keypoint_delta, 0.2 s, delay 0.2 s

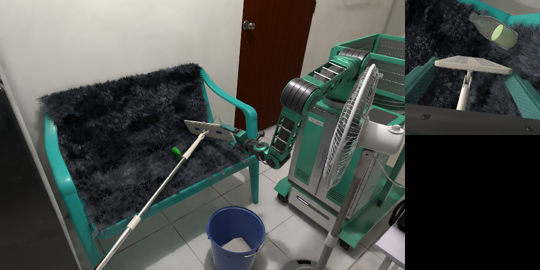R 134 764 1220, -52 18 83, 40 91 5, 110. Camera 1331, 0 53 85, 100 0 0

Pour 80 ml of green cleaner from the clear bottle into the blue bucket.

R499495500498519494502470511
